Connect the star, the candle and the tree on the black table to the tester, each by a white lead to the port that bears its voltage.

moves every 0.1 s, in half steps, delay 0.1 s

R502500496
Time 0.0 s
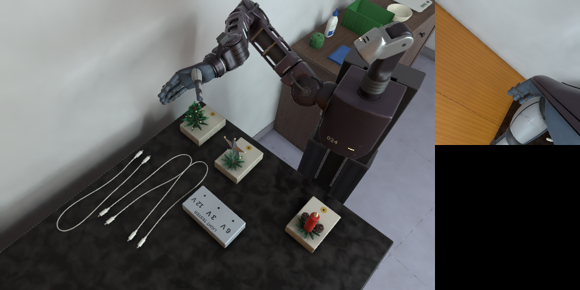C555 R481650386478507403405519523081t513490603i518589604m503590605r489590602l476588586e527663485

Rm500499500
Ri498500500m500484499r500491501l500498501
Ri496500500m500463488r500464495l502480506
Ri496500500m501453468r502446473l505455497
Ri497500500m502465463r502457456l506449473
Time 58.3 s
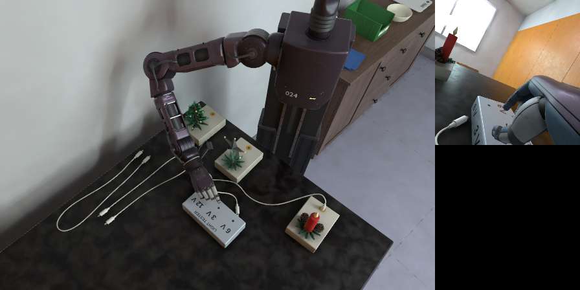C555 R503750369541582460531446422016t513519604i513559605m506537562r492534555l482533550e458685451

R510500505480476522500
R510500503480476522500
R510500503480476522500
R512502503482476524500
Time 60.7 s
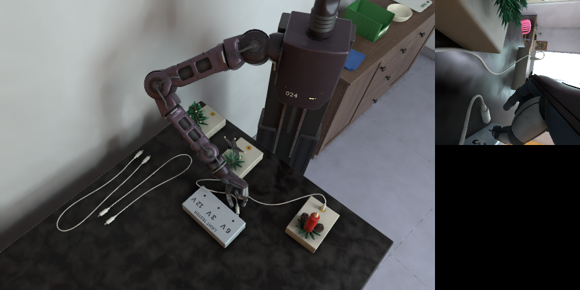C555 R521760367502567426600500503016t513519604i513559605m506537562r492534555l482533550e460689436

hold
R502518500
R502536500
R504540502500498502500
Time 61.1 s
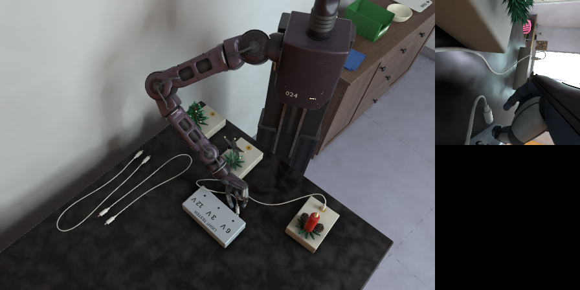C555 R521763367502567426600499503016t513519604i513559605m506537562r492534555l482533550e461692436

R504532500
R502518500
R502508500
hold
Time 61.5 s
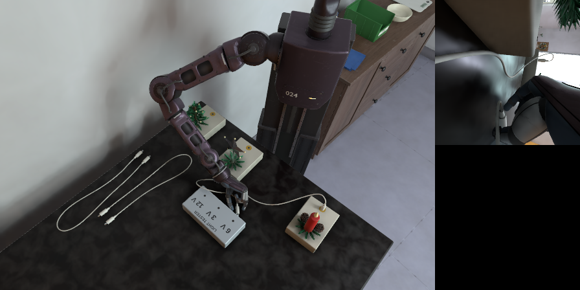C555 R521767367503566425600500504016t512520604i512559605m506537562r492534555l482533550e463696437

hold
Rt501505500i501495500
hold
hold
Rt501504500i501493500
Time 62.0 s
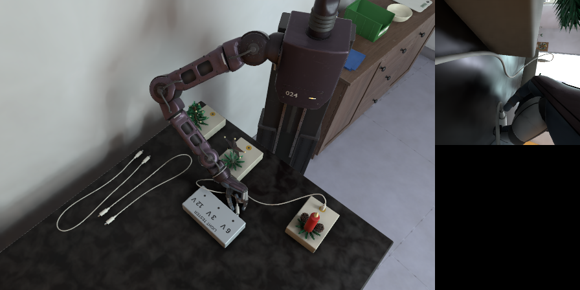C555 R521767367503566425600500504012t512523604i512557606m506537562r492534555l482533550e463696437

Rt501504500
Rt501504500i501492499
Rt500504500i501490499
Rt500505500
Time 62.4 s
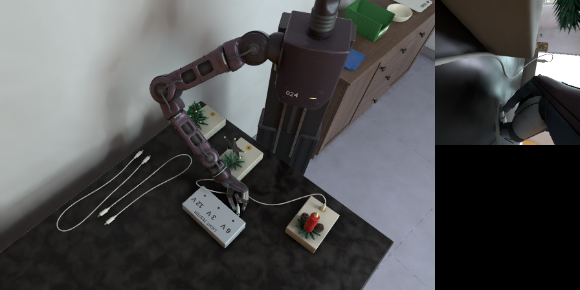C555 R522767367503566425600500504007t512527605i512556606m506537562r492534555l482533550e463696437

Ri502490499
Rt501505500i502488498
Rt501505500i502488498
Rt501503499i502489497
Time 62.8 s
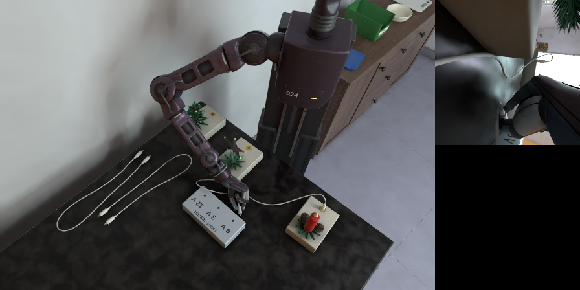C555 R522767367503566425600500504002t512531605i512553607m506537562r492534555l482533550e463696437

Rt501507497i503485495m500500499r500500499l500500499
Rt501510496i503482494m500500497r500500498l500500498
R494492497502504498500i503483494
R489468493505508494500t501510496i503482494m500500497r500500498l501500498
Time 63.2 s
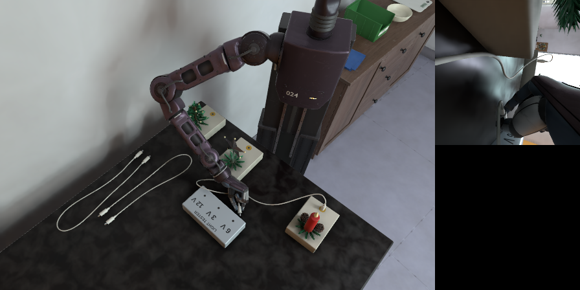C555 R522767367503566425600500504000t513531604i513551607m506537560r492534554l482533548e463696438

R485446489509514489500t501509497i502486496m500500497r500500498l501500498
R481436486512520483500t501507498i502490497r500500498
R479438486514526479500t500506499i501492498m500500497r500500498l500500498
R475442486514528477500t500508498m500500499r500501498l500501499
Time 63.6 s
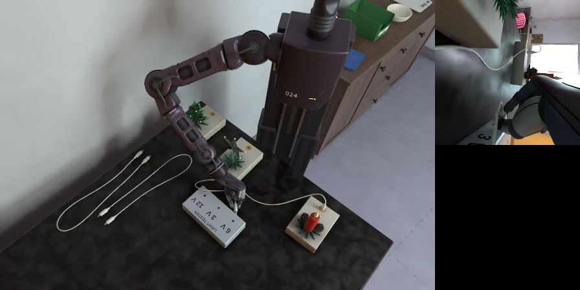C555 R517755365501572430599488489002t512529605i513549607m506537556r492534551l483533546e459687438

R475452486514526477500t501507498i501491497
R475460486514526477500t501507498
R477464486514528475500i502491497m500500501
R481468486514528475500r500500501
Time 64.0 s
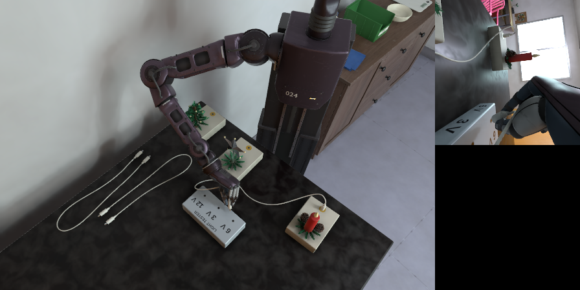C555 R512747363501578437593476472001t512529605i513548606m506537556r492535550l482534545e457682441

R483472490514526475500
R483476490516526477500
R483482492516526477500
R485484493516526477500
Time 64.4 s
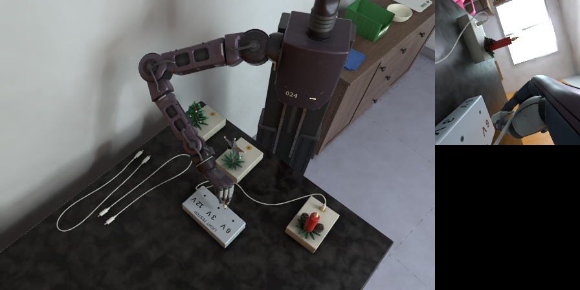C555 R508742361503584446581466452001t512529605i514548606m506537557r492535551l482534545e456679443

R485486493516526475500
R485488493514526475500
R486492495516528477500
R490494497516526477500
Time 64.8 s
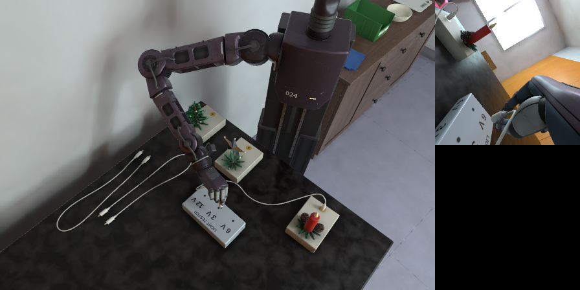C555 R505740360509588454564459435001t512529605i514548606m506537557r492535551l482534545e456679445

R490494497516526475500
R490498499516526475500
R492498499516526475500
R494500499514526477500
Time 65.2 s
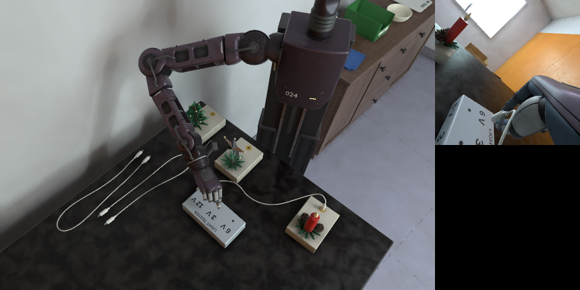C555 R502739360518591463540459418001t512529605i514548606m506537557r492535551l482534545e456679447

R494502499514526475500
R494504501516524475500
R496502502516524475500
R496504504516526475500
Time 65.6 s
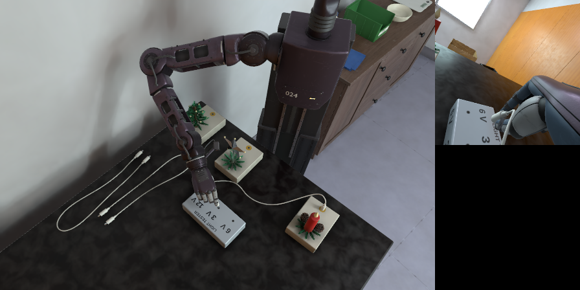C555 R501740361527591468521462410001t512529605i514548606m506537557r492535551l482534545e457680449

R498504504517526473500
R500504504515524473500
R500504504514524475500
R501506506514526475500
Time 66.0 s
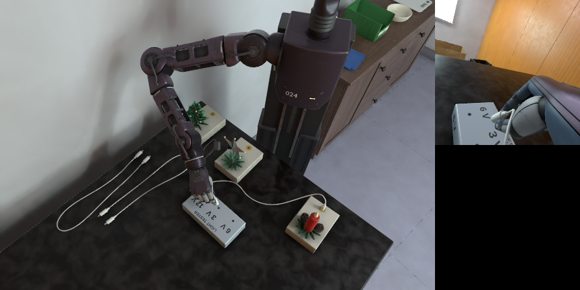C555 R501741362539588473495472404001t512529605i514548606m506537557r492535551l482534545e457682450

R501504508514526475500
R503502508515524473500
R501502506515524473500
R501502506512524475500
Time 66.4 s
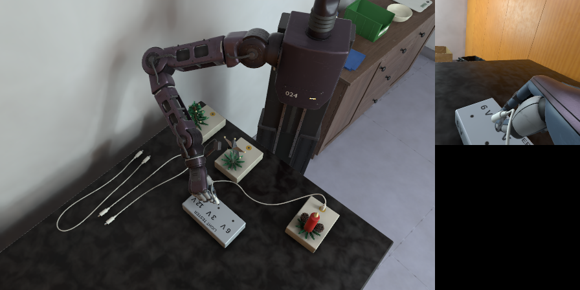C555 R501741363549583473477483404001t512529605i514548606m506537557r492535551l482534545e458683452

R503502506512524477500
R504502504510520481500
R502506502507516485500
R502514502505512488500
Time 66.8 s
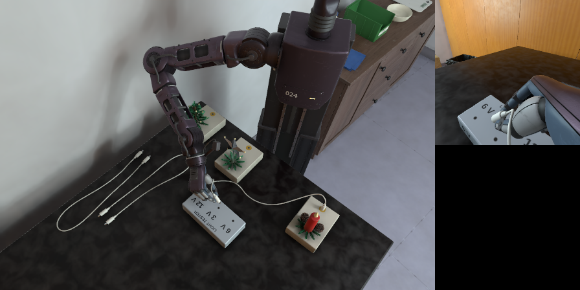C555 R501742364558576471459496409001t512529605i514548606m506537557r492535551l482534545e458684454

R502516502505510492500
R502510500502504496500
hold
hold
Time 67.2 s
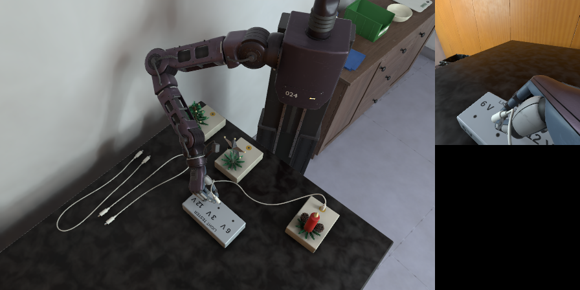C555 R501744365560574470455500410001t512529605i514548606m506537557r492535551l482534545e459686454

hold
R502496498495496506500
R500494496491490513500
R498494496486482519500
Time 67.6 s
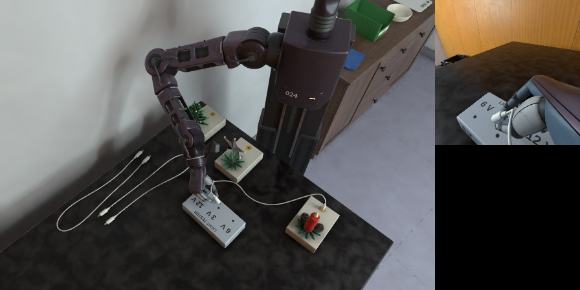C555 R501743364557576470460494409001t512529605i514548606m506537557r492535551l482534545e459686455

R497496494482478522500
R497496494479476526500
R498498496481476526500
R498500496481476526500
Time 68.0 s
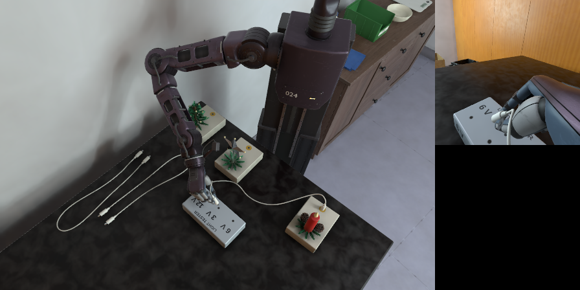C555 R499743363548582468479476405001t512529605i514548606m506537557r492535551l482534545e459686455

R498500496481476526500
R498500498481476526500
R500500498483476527500
R500500498483476527500
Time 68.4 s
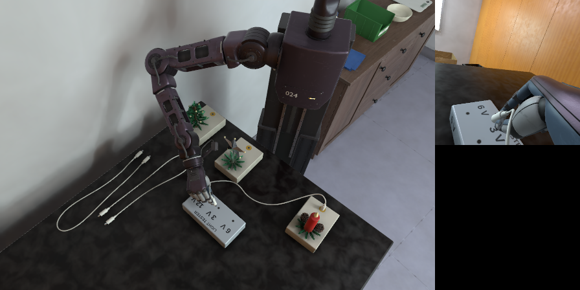C555 R499743363539585465498463407001t512529605i514548606m506537557r492535551l482534545e459686455

R500500498483474529500
R500500498483474529500
R502500498483476529500
R502500500485476527500
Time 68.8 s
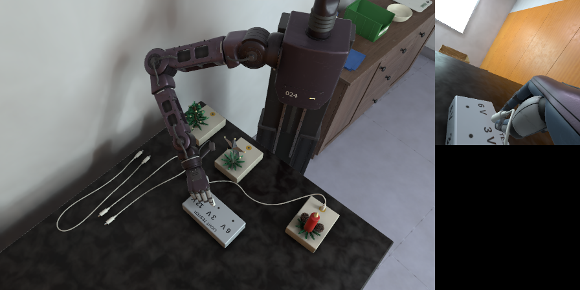C555 R498743362528588461522455414001t512529605i514548606m506537557r492535551l482534545e459685454

R502500500485476529500
R502500500485476529500
R504502500485476529500
R504502500485476529500
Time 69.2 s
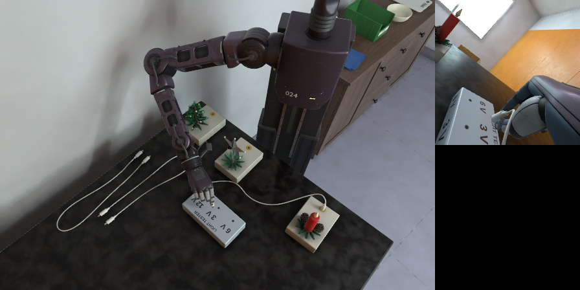C555 R498744362516588455548453426001t512529605i514548606m506537557r492535551l482534545e458684453

R504502500485476531500
R504502500485476531500
R504502500485476531500
R504502500485478529500
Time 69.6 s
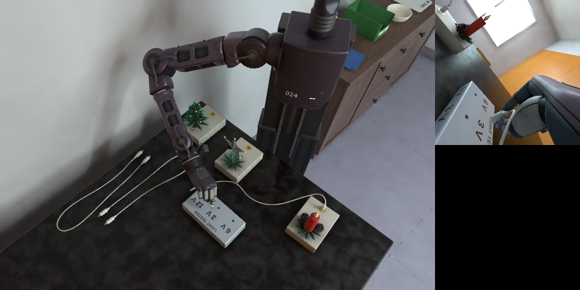C555 R498744362506585448569459440001t512529605i514548606m506537557r492535551l482534545e458684452

R506504501485478529500
R508504501485478531500
R508504499483478531500
R506504499483478531500
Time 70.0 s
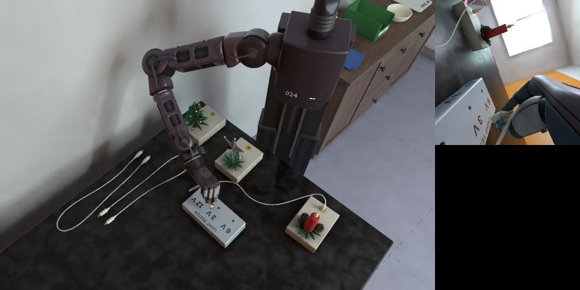C555 R498745362498580440583468454001t512529605i514548606m506537557r492535551l482534545e458683451

R506508501485480531500
R506508499483480531500
R506508499483480531500
R508512499483480531500
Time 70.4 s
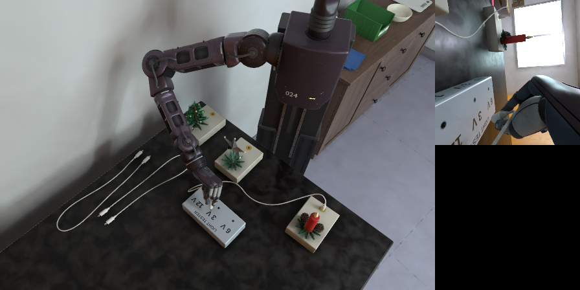C555 R499747362490570429595485472001t512529605i514548606m506537557r492535551l482534545e458684450

R508512499483480529500
R506518499486482525500
R506522499488486523500
R506522499493492513500
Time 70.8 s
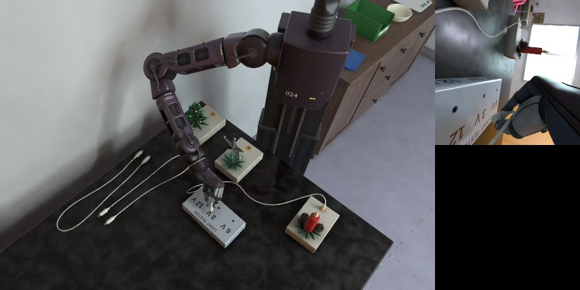C555 R499750362488561421599499484001t512529605i514548606m506537557r492535551l482534545e459687450

R504520498
R502518500
R504516502
R504516504
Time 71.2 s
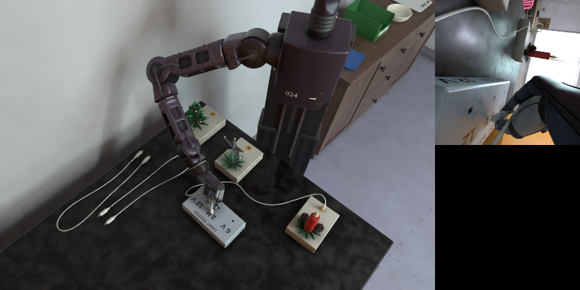C555 R499754362488560421599500485001t512529605i514548606m506537557r492535551l482534545e460690450

R504514504
hold
R502504498t502508498i501491497
Rt502510497i501490497m500500499r499500499
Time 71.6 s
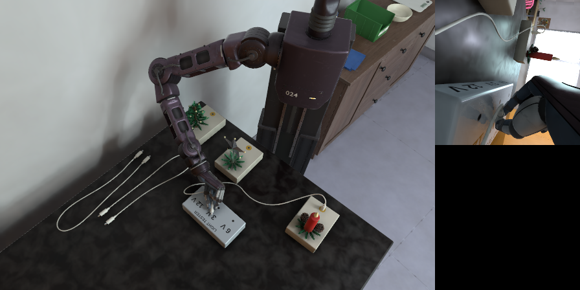C555 R500755363488560421599500485001t512529605i514548606m506537557r492535551l482534545e461692451

Ri501489497r499500498l500500499
Rt502512497i502488496m500500498
R502504498t502511497i502488496m500500498r500501498l500500498
R502506498t501509497i501490496
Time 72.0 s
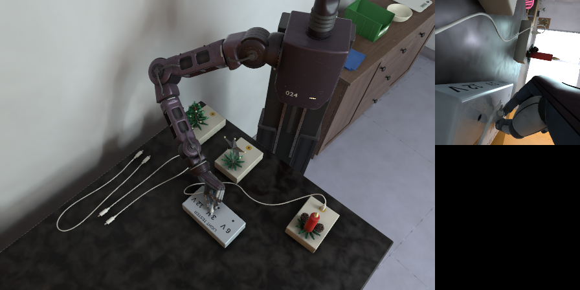C555 R500756363488560421599500485000t512529605i514547606m506537554r491535548l482534544e461692451

R502508498t501508497i501491497l500501500
R502510496t502507498i501493498m500500501r500500501l500500501
R500510496m500500502
R500510496t504506499i501493498r500499502l501499502
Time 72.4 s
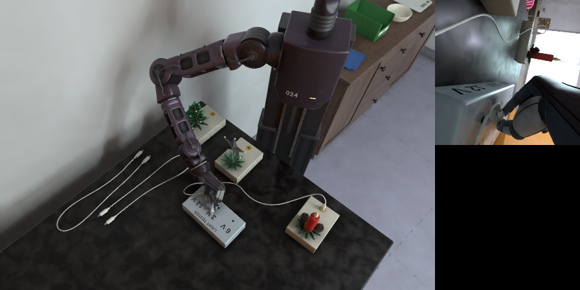C555 R500756363488560421599500485001t509529604i513548606m506537555r492535549l482534544e462693452

R500510496m500500502
Rr500499502
Ri501493498m500500502l500500501
hold
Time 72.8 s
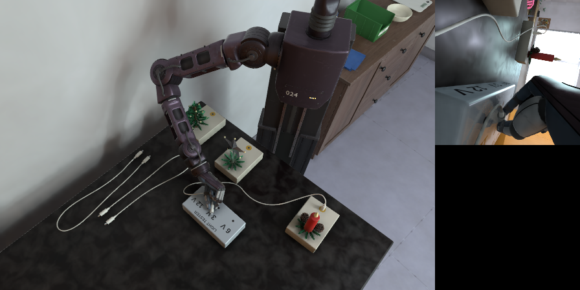C555 R500757363488560421599500485002t509528605i513548606m506537558r492534551l482534546e462694452

Rl500500501
hold
Ri501494498r500500501
Rt504505499i501495499
Rt501502500i500498500r500500499
Rt500499500i500501500r500500499
Rt500497500i499504500
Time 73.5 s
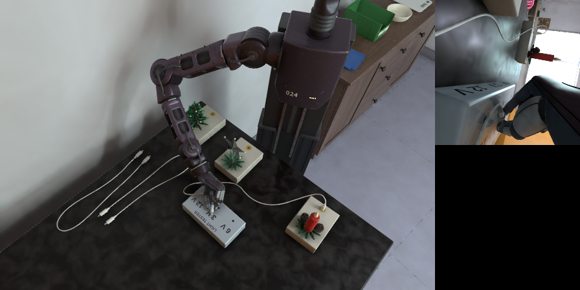C555 R500757363488560421599500485003t509527605i513548607m506537558r492534552l482534547e462694452

Rt500495500i499506500
Rt503493499i499512498m500500502r500500502l500500501
Rt504495499i499513497m500499503r500499502l500499502
Rt503500500i499515496r500499502
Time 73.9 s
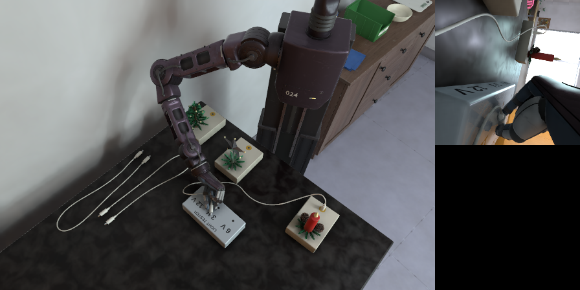C555 R499757363488560421599500484011t511521604i513552605m506537560r492534553l482533548e462694452

Ri499513498m499500502r500500502l500500501
Rt502503500i500510501r500500502l501500501
Rt503505499i501499502r500500501
Ri501495502m500500499r500500499l501500499
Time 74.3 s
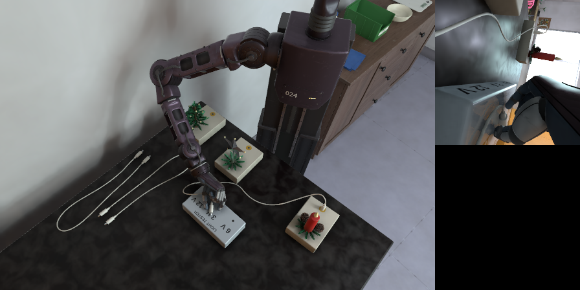C555 R500757363488560421599500484015t510521605i512562603m505537562r492534555l482533549e462694452

Rm500500498
Rr500501498
hold
Rm500500499
